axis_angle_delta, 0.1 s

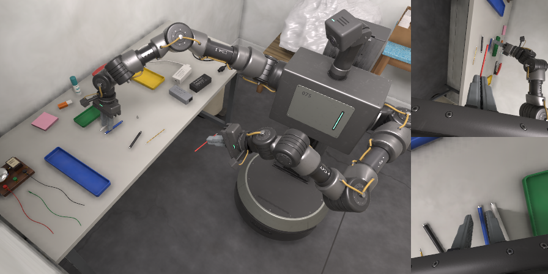R 566 -697 42, 26 -1 -97, -9 -100 -2, 25. L 488 -253 183, 5 -86 -50, -6 -51 86, 1. Camera 1033 42 969, -54 -32 -78, -55 84 4

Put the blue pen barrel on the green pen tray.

right position: 0.0 -0.1 -0.3; rotation: -0.98 0.19 0.00 1.1
left position: -0.1 0.0 0.1; rotation: 0.07 -0.90 -0.44 0.1; gripper: 0.0
